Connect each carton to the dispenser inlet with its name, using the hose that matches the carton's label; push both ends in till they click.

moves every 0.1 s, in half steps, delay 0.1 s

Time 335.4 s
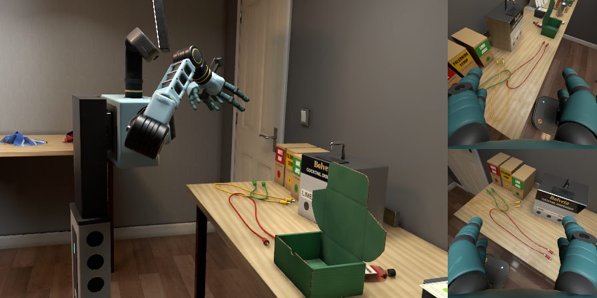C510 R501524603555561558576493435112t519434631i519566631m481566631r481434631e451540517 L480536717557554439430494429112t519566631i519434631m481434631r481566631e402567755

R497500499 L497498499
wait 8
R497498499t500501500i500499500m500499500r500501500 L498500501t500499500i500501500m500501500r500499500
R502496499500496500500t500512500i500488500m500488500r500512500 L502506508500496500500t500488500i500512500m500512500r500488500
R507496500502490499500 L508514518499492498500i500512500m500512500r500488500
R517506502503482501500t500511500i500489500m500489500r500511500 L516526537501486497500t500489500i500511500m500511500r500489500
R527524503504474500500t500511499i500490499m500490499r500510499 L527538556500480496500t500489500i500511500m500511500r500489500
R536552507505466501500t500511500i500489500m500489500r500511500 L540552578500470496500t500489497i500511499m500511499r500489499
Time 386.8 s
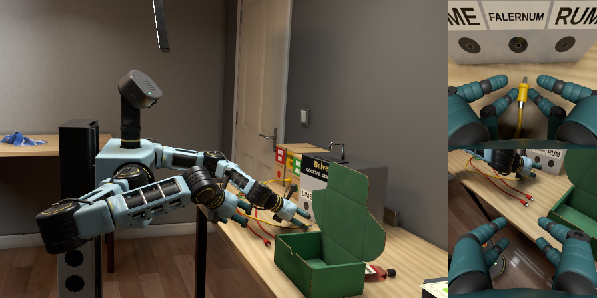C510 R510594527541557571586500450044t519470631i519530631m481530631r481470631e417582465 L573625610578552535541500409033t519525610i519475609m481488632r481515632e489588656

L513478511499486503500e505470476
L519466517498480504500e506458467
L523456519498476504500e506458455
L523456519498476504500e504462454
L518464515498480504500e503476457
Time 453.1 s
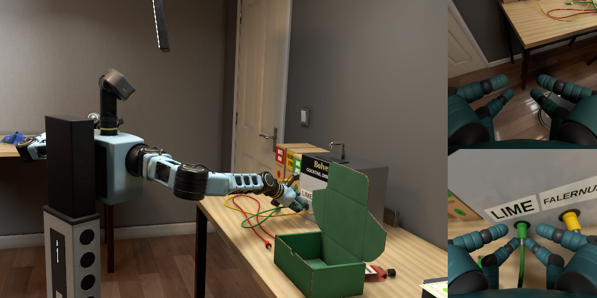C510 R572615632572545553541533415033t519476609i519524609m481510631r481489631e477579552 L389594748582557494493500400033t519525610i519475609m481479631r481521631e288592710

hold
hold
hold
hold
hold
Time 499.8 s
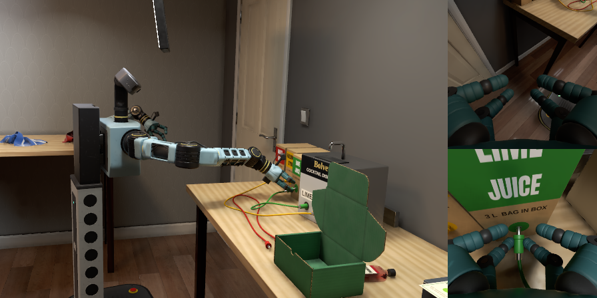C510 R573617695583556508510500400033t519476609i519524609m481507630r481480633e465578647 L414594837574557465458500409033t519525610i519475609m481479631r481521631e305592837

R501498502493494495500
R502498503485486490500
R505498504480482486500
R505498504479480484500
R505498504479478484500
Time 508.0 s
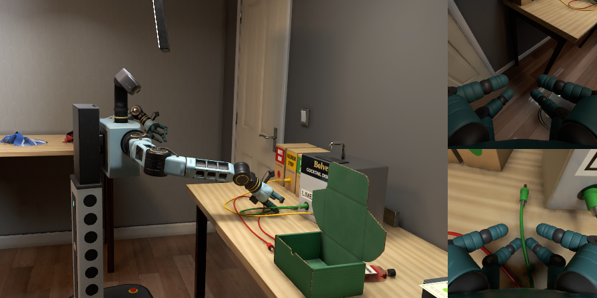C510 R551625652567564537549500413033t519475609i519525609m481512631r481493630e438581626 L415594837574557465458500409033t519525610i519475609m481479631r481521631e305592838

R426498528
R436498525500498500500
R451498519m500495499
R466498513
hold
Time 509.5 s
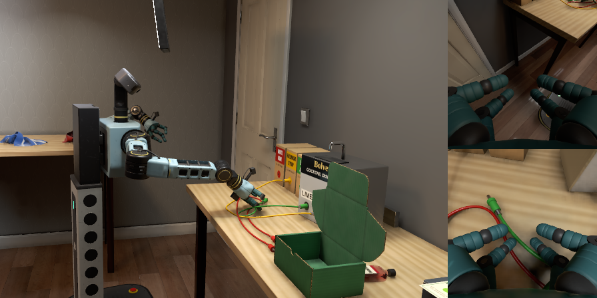C510 R535625659567564538549500413033t519475609i519525609m481520631r481482631e424583622 L414594836574557465458500409033t519525610i519475609m481479631r481521631e305592838

hold
hold
hold
R500500504502496499500
R503500510502490499500
R505500518501480497500
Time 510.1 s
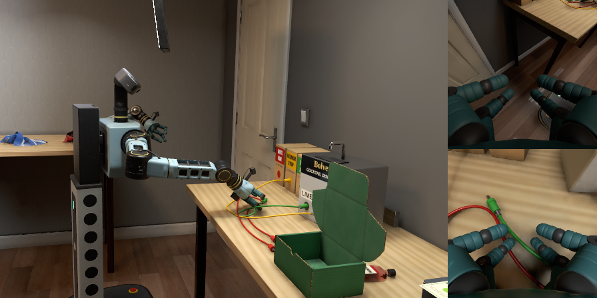C510 R535625659566564539550500414033t519475609i519525609m481521631r481480631e424583622 L414594836574557465458500409033t519525610i519475609m481479631r481521631e305592838

R509500527502470496500
R511500535502464496500
R515500538504462495500
R515500538504464495500
R516500539506466494500
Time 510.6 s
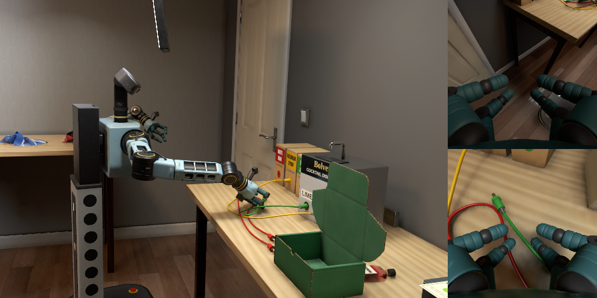C510 R537625665557562554568500427033t519475609i519525609m481521631r481481630e430584623 L414594836574557465458500409033t519525610i519475609m481479631r481521631e305592838

R516500539506468494500
R516500539506470494500
R513500539506474494500
R513500539508478493500
R513500539508482493500
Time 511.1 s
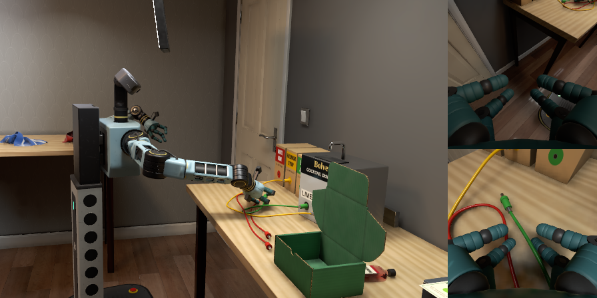C510 R540625673546557568583500444033t519475609i519525609m481521631r481481630e439583627 L414594836574557465458500409033t519525610i519475609m481479631r481521631e305592838

R512502537507484496500
R508502530505488497500
R506502522505492497500
hold
hold
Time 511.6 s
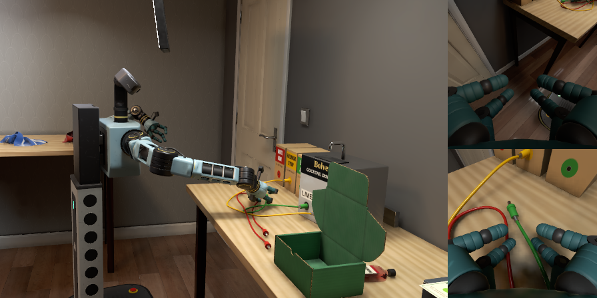C510 R542625679540553575588500452033t519475609i519525609m481521631r481481630e445581630 L414594836574557465458500409033t519525610i519475609m481479631r481521631e305592838

R500502504
hold
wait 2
R498492501
R499482503500498500500
R500466507500494500500
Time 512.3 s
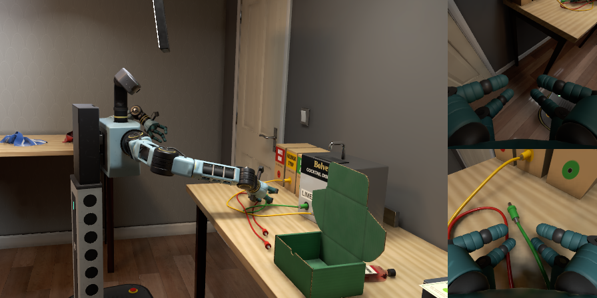C510 R543625680540553575588500453033t519475609i519525609m481521631r481481630e446581630 L414594836574557465458500409033t519525610i519475609m481479631r481521631e305592838

R501454511500488500500
R504452519500476500500
R508452526499466498500
R508462530497464499500
R508472530497466499500e553504544 Le502500499
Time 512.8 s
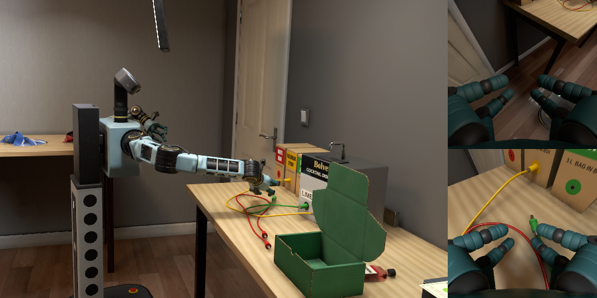C510 R543617683531553579593500463033t519475609i519525609m481521631r481479631e451579633 L414594836574557465458500409033t519525610i519475609m481479631r481521631e305592838

R506480527499470498500e548526544 Le500502500
R502490520500474500500e541542543
R501496513503478501500e536540539
R501498509e522526527
R499498505e515516514
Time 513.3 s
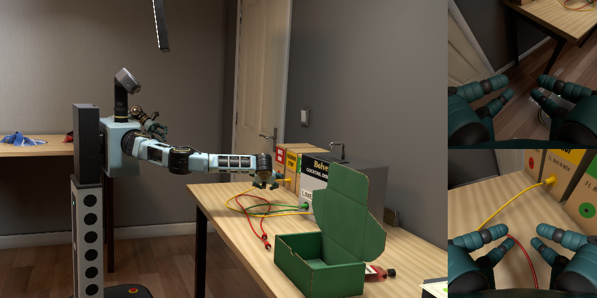C510 R545613688514554583599500484033t519475609i519525609m481521631r481479631e460583642 L414594837574557465458500409033t519525610i519475609m481479631r481521631e305592837

R498498504500498500500
hold
hold
hold
R499496494500502500500
R499496489500508500500
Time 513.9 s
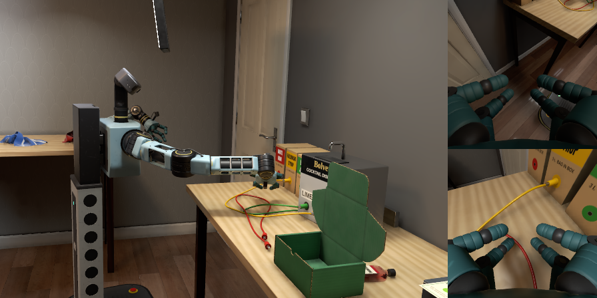C510 R545613689511553584599500487033t519475609i519525609m481521631r481479631e462585643 L414594837574557465458500409033t519525610i519475609m481479631r481521631e305592837

R499494478497516499500
R499494466496524500500
R501492453496532500500
R503490445494540501500
R504490438494544501500
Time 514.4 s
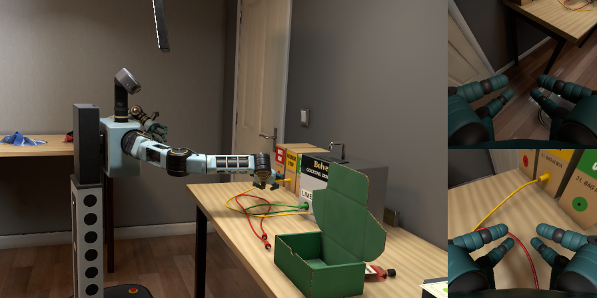C510 R545613684521555581597500475033t519475609i519525609m481521631r481479631e457583638 L414594837574557465458500409033t519525610i519475609m481479631r481521631e305592837

R504490435495546503500
R506490434495546503500
R506492434493548504500
R509494435493548504500
R511498434493548504500
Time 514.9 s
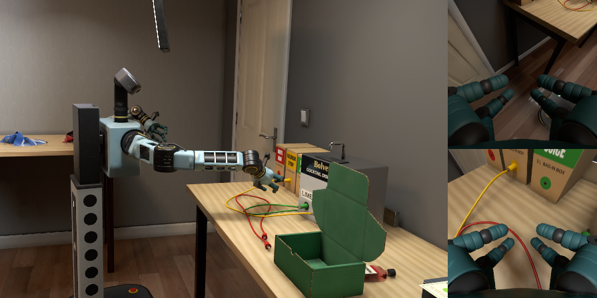C510 R547611670544559568584500445033t519475609i519525609m481521631r481479631e446578630 L414594837574557465458500409033t519525610i519475609m481479631r481521631e305592838

R513500435494546506500
R515504434494546506500
R518504434494546506500
R519504436496546505500
R516504443496542505500
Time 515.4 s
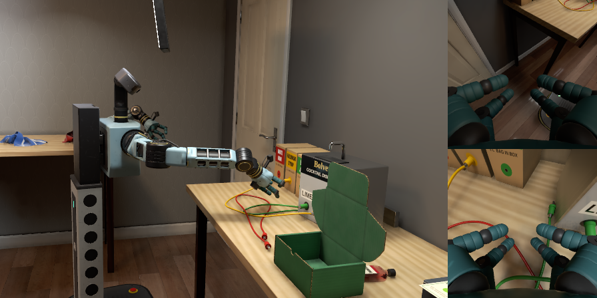C510 R551612656561564547561500421033t519475609i519525609m481521631r481479631e441574627 L414594836574557465458500409033t519525610i519475609m481479631r481521631e305592838

R513504451496536505500
R509504463498528504500
R506500474498520501500
hold
hold
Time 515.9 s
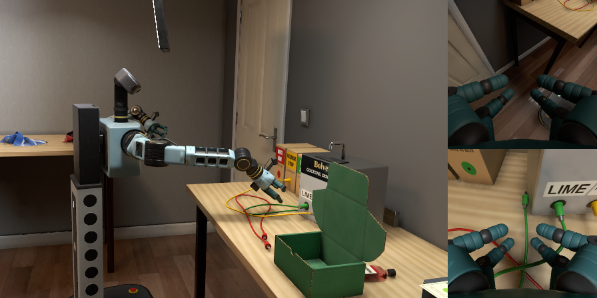C510 R554613646568567530540500408033t519475609i519525609m481521631r481479631e440573627 L414594836574557465458500409033t519525610i519475609m481479631r481521631e305592838

hold
hold
R506508503499500503500
R517518506
R534534511499500503500
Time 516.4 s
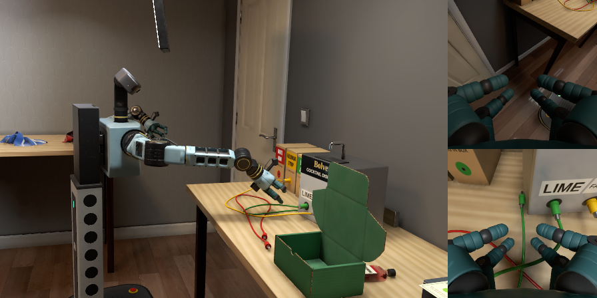C510 R555613645569567528538500408033t519475609i519525609m481521631r481479631e440573627 L414594836574557465458500409033t519525610i519475609m481479631r481521631e305592838

R543546515499500503500
R537552513
R527550510
R512540505
R503526501
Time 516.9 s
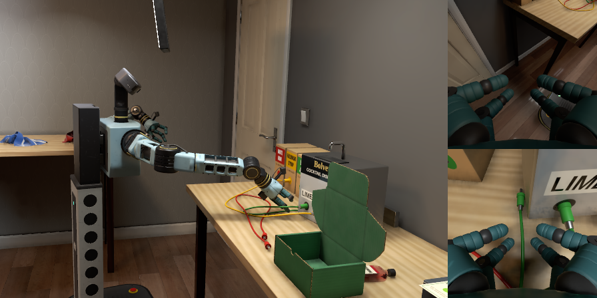C510 R562623647567568529539501408033t519475609i519525609m481521631r481479631e448579631 L415594837574557465458500409033t519525610i519475609m481479631r481521631e305592838

R498514501
hold
hold
R498500501498500501500m500500499
hold
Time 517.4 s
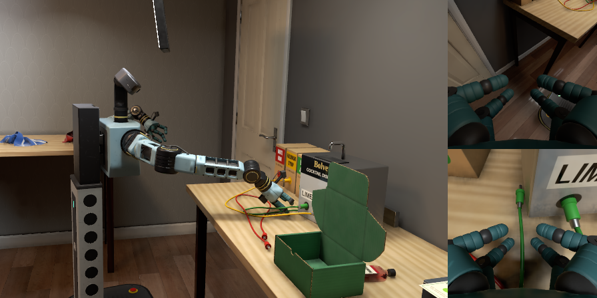C510 R562625648568568528538500408033t519475609i519525609m481521631r481479631e449580632 L414594837574557465458500409033t519525610i519475609m481479631r481521631e305592838

hold
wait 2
Rm500493500r500507500
Rm500493501r500510500
Rr500510500
R499500498
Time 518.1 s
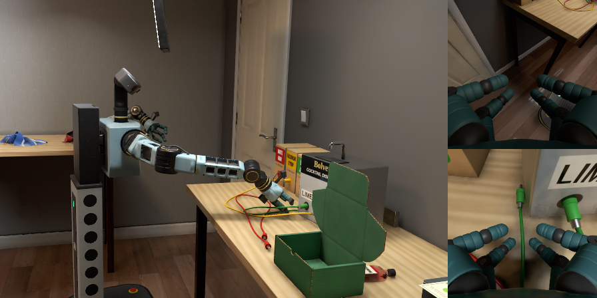C510 R562626648567569528538500408033t519475609i519525609m481518631r481481631e449580632 L414594837574557465458500409033t519525610i519475609m481479631r481521631e305592838

Rm500498500r500504500
Rm500498500r500503500
Rm500498499
hold
Rm500498499
Rm500501500
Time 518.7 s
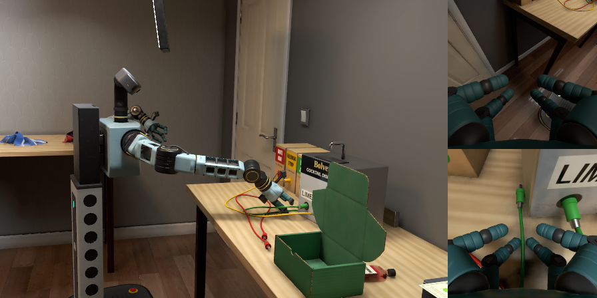C510 R562625648567569528538500408033t519475609i519525609m481513631r481490631e449580632 L414594837574557465458500409033t519525610i519475609m481479631r481521631e305592838

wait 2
R498500504
R496500509500498500500
R490500519502496499500
R486500529502494499500
R481500539502492499500
R477500545500488500500m500500501
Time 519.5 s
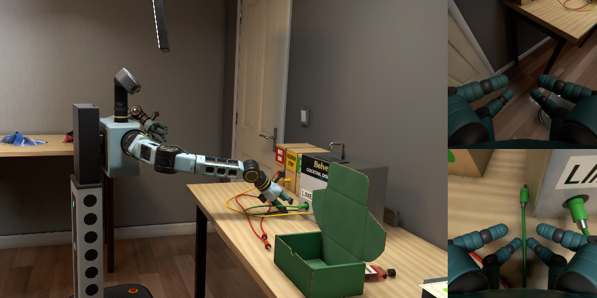C510 R561626650567568529540500408033t519475609i519525609m481514631r481492631e448580631 L415594836574557465458500409033t519525610i519475609m481479631r481521631e305592838

R478500550500486500500
R480500553502482499500m500498501
R483502556502478499500m500496500
R488502555502472499500m500494499
R491502556502468499500m500494498
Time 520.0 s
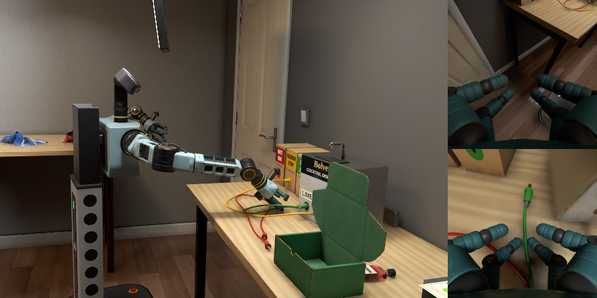C510 R557625660564568536549500413033t519475609i519525609m481515632r481491631e447578630 L414594837574557465458500409033t519525610i519475609m481479631r481521631e305592838

R494502559502464499500m500494497
R498502557503464498500m500496497
R501500557503464498500m500499498
R506498554503468498500m500504500
R510498554503472498500m500509502
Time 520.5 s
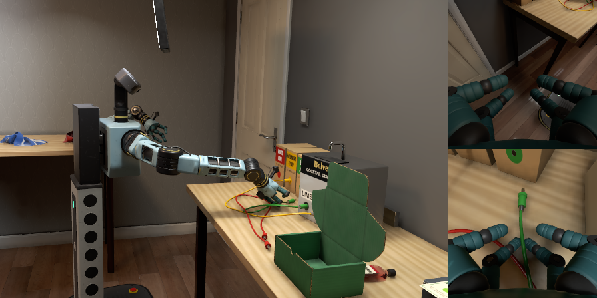C510 R556626672555567550568500427033t519475609i519525609m481509629r481491631e451581633 L414594837574557465458500409033t519525610i519475609m481479631r481521631e305592838

R515498554503476498500m500508503
R516500553503480498500m500503502
R516500548503482498500m500499501
R515500542502484496500m500497500e530510531
R512500532501488497500m500496500
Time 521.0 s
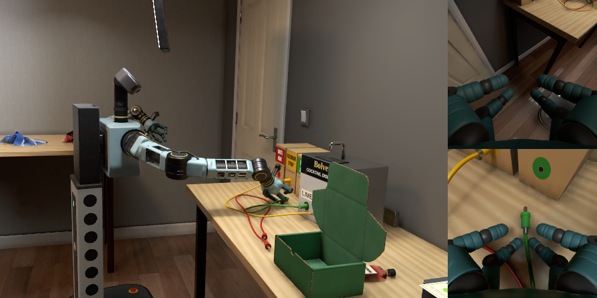C510 R559625683545565561580501440033t519475609i519525609m481516631r481492631e458587640 L414594837574557465458500409033t519525610i519475609m481479631r481521631e305592838

R508500523502492499500m500496500
Rm500496500
hold
Rm500498499
Rm500499499
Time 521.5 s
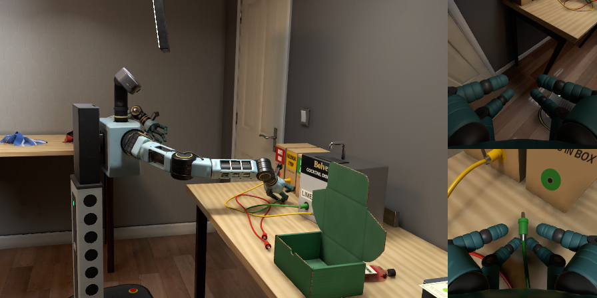C510 R561625687542564564583501445033t519475609i519525609m481513631r481490631e462587644 L414594837574557465458500409033t519525610i519475609m481479631r481521631e305592837

Rm500501499
hold
Rm500503499r500496500
Rr500491500
Rm500503500r500489500
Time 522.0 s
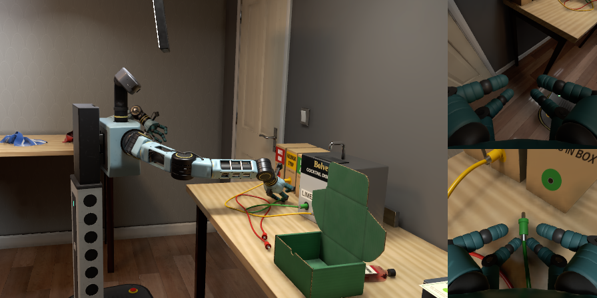C510 R561625688542564564583501445033t519475609i519525609m481514630r481491631e462587644 L414594837574557465458500409033t519525610i519475609m481479631r481521631e305592837

Rm500502501r500487501
Rm500500502r500488501
Rm500497502r500493502
Rm500495502r500501503
Rm500495502r500508501
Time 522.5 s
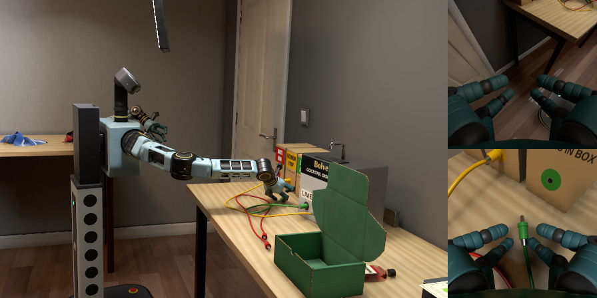C510 R561625687542564564583501445033t519475609i519525609m481515631r481477632e462587643 L414594837574557465458500409033t519525610i519475609m481479631r481521631e305592837

Rm500495500r500511499
Rm500496498r500515497
Rm500500497
R498502501500500500500m500505498
R498502501m500508498
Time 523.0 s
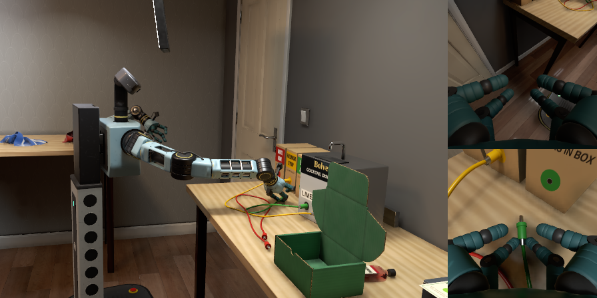C510 R561625687542564564583500445033t519475609i519525609m481513632r481489631e462587643 L414594837574557465458500409033t519525610i519475609m481479631r481521631e305592837

Rm500506498
hold
Rm500498500r500502499
Rm500496501
R500500500502500496500
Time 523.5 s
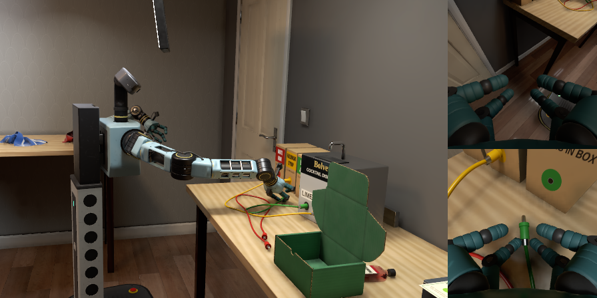C510 R561626688542564564583501445033t519475609i519525609m481519629r481491631e462587644 L414594837574557465458500409033t519525610i519475609m481479631r481521631e305592837

R501500502506500494500m500497501
R503500505511500491500m500495501
R505500509516500491500m500494502
R505500509516500491500m500493501
R504502507514500492500m500493500
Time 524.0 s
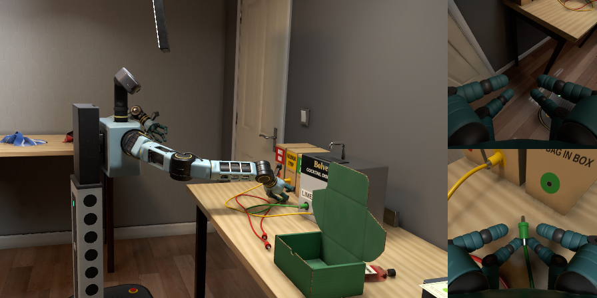C510 R562625688545559567583500444033t519475609i519525609m481514632r481491631e461588643 L414594836574557465458500409033t519525610i519475609m481479631r481521631e305592837

hold
R499502503505500497500m500497497
Rm500502498
Rm500507498
Rm500507498
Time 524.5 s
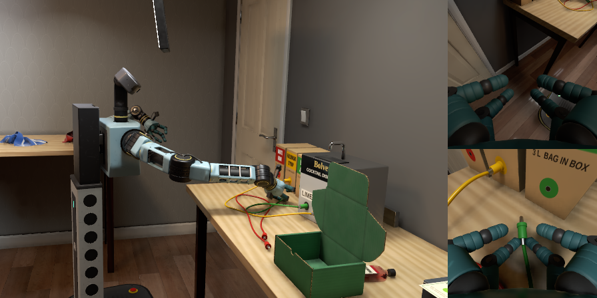C510 R562625689547553570583500444033t519475609i519525609m481513632r481490631e461589643 L414594837574557465458500409033t519525610i519475609m481479631r481521631e305592837

Rm500506498
Rm500503499
Rm500498501
Rm500496502
Rm500494502r500504500
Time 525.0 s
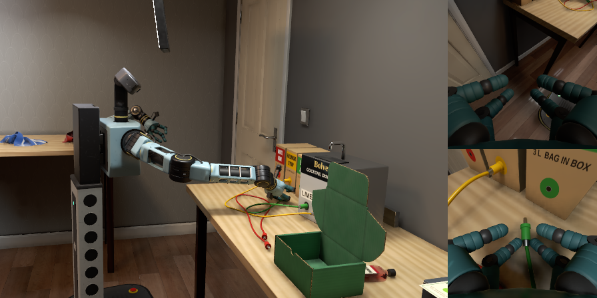C510 R562625689547553571583501444033t519475609i519525609m481519630r481492630e461589643 L414594837574557465458500409033t519525610i519475609m481479631r481521631e305592837

Rm500492502r500505499
Rm500492501
Rm500491500
Rm500489498r500505497
Rm500489498
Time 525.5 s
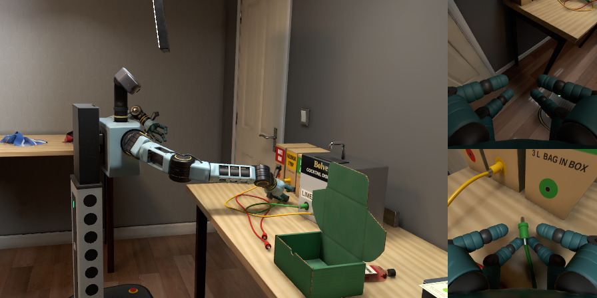C510 R562625689547553570583500444033t519475609i519525609m481516634r481493631e460589643 L414594837574557465458500409033t519525610i519475609m481479631r481521631e305592837

Rr500507496
Rr500508495
Rr500509495
Rr500510495
Rr500510495
